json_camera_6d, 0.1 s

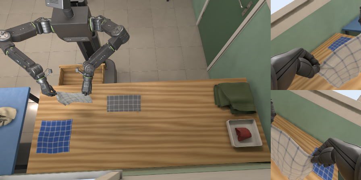R -561 23 1216, 31 39 87, 16 88 -45, 0, tips 12 36 105, 16 43 106, 3 41 107, -11 38 103, -23 40 92. L -352 13 1215, -20 42 88, 8 -89 45, 0, tips 13 -40 102, 18 -46 105, 3 -46 104, -11 -42 103, -23 -44 92. Base. Camera 2217, 0 -38 -92
{"right": {"position": [-0.561, 0.023, 1.216], "rotation": [0.937, -0.280, -0.208, 0.160, 0.876, -0.454], "gripper": 0.000, "thumb": [0.012, 0.036, 0.105], "index": [0.016, 0.043, 0.106], "middle": [0.003, 0.041, 0.107], "ring": [-0.011, 0.038, 0.103], "little": [-0.023, 0.040, 0.092]}, "left": {"position": [-0.352, 0.013, 1.215], "rotation": [-0.977, -0.156, -0.148, 0.075, -0.892, 0.446], "gripper": 0.000, "thumb": [0.013, -0.040, 0.102], "index": [0.018, -0.046, 0.105], "middle": [0.003, -0.046, 0.104], "ring": [-0.011, -0.042, 0.103], "little": [-0.023, -0.044, 0.092]}, "base": [0.000, 0.000, 0.000]}

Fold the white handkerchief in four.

{"right": {"position": [-0.562, 0.023, 1.213], "rotation": [0.944, -0.269, -0.191, 0.157, 0.876, -0.456], "gripper": 0.000, "thumb": [0.014, 0.056, 0.098], "index": [0.016, 0.031, 0.101], "middle": [0.004, 0.034, 0.103], "ring": [-0.011, 0.038, 0.103], "little": [-0.023, 0.040, 0.092]}, "left": {"position": [-0.351, 0.014, 1.215], "rotation": [-0.975, -0.128, -0.181, 0.030, -0.886, 0.463], "gripper": 0.000, "thumb": [0.014, -0.046, 0.099], "index": [0.017, -0.040, 0.103], "middle": [0.003, -0.045, 0.104], "ring": [-0.011, -0.042, 0.103], "little": [-0.023, -0.044, 0.092]}, "base": [0.000, 0.000, 0.000]}
